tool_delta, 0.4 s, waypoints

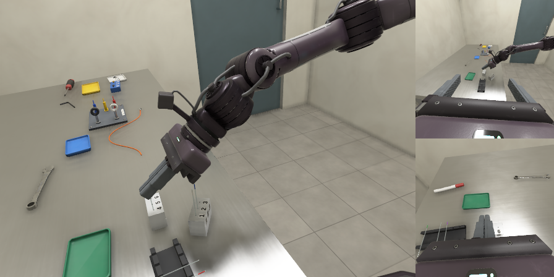R -136 310 383, -74 62 -26, -33 0 95, 0. L 81 75 8, -46 24 86, 89 11 44, 110. Camera 397, -5 49 87, 100 9 0

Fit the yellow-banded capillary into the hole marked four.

R500500500500500500507 L500500500500500500500
